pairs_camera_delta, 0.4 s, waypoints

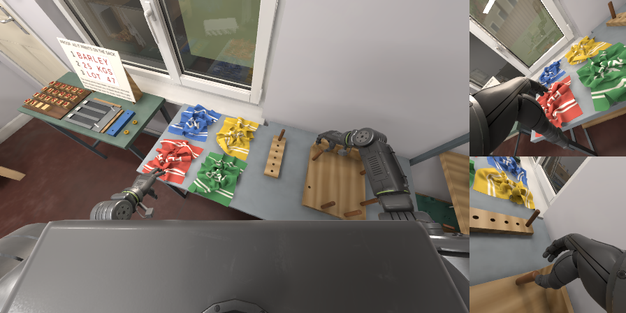R 409 -47 729, 0 47 88, -43 -80 43, 34, tips 12 16 105, 20 62 105, 5 62 105, -8 34 55, -18 33 50. L -297 110 614, 3 28 96, -13 95 -27, 81, tips 13 11 103, 20 -89 104, 5 -90 105, -8 -33 56, -18 -33 50. Base. Head 0 62. Camera 761, 0 -47 -88

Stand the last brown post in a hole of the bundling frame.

R: position x=-126 y=-90 z=+29 rotation rx=+0.3 ry=-0.3 rz=-0.4 grip=+1 thumb thumb_x=+0 thumb_y=+0 thumb_z=+0 index index_x=+0 index_y=+1 index_z=+0 middle middle_x=+0 middle_y=+0 middle_z=+0 ring ring_x=+0 ring_y=+0 ring_z=+0 little little_x=+0 little_y=+0 little_z=+0 | L: position x=+0 y=+0 z=+0 rotation rx=+0.0 ry=+0.0 rz=+0.0 thumb thumb_x=+0 thumb_y=+0 thumb_z=+0 index index_x=+0 index_y=+0 index_z=+0 middle middle_x=+0 middle_y=+0 middle_z=+0 ring ring_x=+0 ring_y=+0 ring_z=+0 little little_x=+0 little_y=+0 little_z=+0 | base forward=+0 left=+0 turn_left=+0.0
